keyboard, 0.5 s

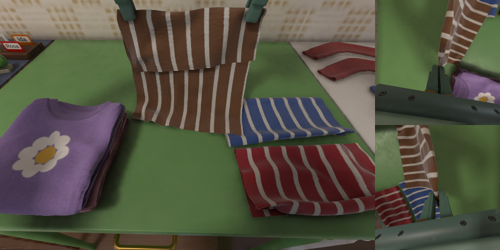R 112 104 343, -12 98 14, 1 -15 99, 9. L -103 104 348, 13 98 16, 0 16 -99, 2. Base. Head 0 50. Camera 1106, 0 77 64, 100 0 0

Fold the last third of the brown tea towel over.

R> r64 s9 i2 x3 L> r63 s15 i2 x2
